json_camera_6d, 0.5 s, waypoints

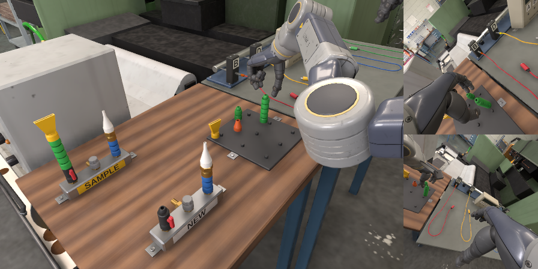R 480 -265 662, 6 80 60, -56 -47 69, 96, tips 15 -12 123, 21 106 124, 4 106 125, -13 107 122, -28 104 102. L 179 -129 778, 6 80 60, 56 47 -68, 45, tips 15 -17 124, 23 -76 125, 6 -76 125, -10 -40 66, -22 -39 60. Base. Camera 1369, -5 -80 -60
{"right": {"position": [0.480, -0.265, 0.662], "rotation": [-0.830, 0.371, -0.417, -0.555, -0.471, 0.686], "gripper": 0.096, "thumb": [0.015, -0.012, 0.123], "index": [0.021, 0.106, 0.124], "middle": [0.004, 0.106, 0.125], "ring": [-0.013, 0.107, 0.122], "little": [-0.028, 0.104, 0.102]}, "left": {"position": [0.179, -0.129, 0.778], "rotation": [0.826, -0.377, 0.418, 0.560, 0.474, -0.679], "gripper": 0.045, "thumb": [0.015, -0.017, 0.124], "index": [0.023, -0.076, 0.125], "middle": [0.006, -0.076, 0.125], "ring": [-0.010, -0.040, 0.066], "little": [-0.022, -0.039, 0.060]}, "base": [0.000, 0.000, 0.000]}

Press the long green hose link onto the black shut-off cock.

{"right": {"position": [0.480, -0.265, 0.663], "rotation": [-0.830, 0.370, -0.417, -0.555, -0.471, 0.686], "gripper": 0.096, "thumb": [0.015, -0.012, 0.123], "index": [0.021, 0.106, 0.124], "middle": [0.004, 0.106, 0.125], "ring": [-0.013, 0.107, 0.122], "little": [-0.028, 0.104, 0.102]}, "left": {"position": [0.182, -0.086, 0.811], "rotation": [0.830, -0.371, 0.417, 0.555, 0.473, -0.684], "gripper": 0.031, "thumb": [0.015, -0.024, 0.124], "index": [0.023, -0.068, 0.125], "middle": [0.006, -0.068, 0.125], "ring": [-0.010, -0.040, 0.066], "little": [-0.021, -0.039, 0.059]}, "base": [0.000, 0.000, 0.000]}
